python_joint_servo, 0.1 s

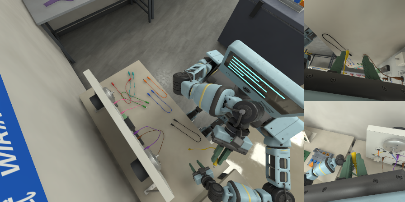R joints 138 -4 -56 78 69 -97 50, 475 122 578, 65 37 -67, 50 -87 0, 12. L joints 88 52 -73 98 113 -71 111, 466 171 129, -17 -65 -74, 96 -27 0, 44. Torso joints 445. Base. Camera 657 -27 1133, -22 -30 -93, -80 60 -1
right.servo_j([2.403, -0.064, -0.986, 1.366, 1.210, -1.699, 0.877])
right.gripper.move(0.012)
left.servo_j([1.527, 0.913, -1.271, 1.717, 1.980, -1.235, 1.945])
left.gripper.move(0.044)
torso.move(0.445)
base.move(0.000, 0.000, 0.000)

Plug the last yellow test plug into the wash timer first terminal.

right.gripper.move(0.000)
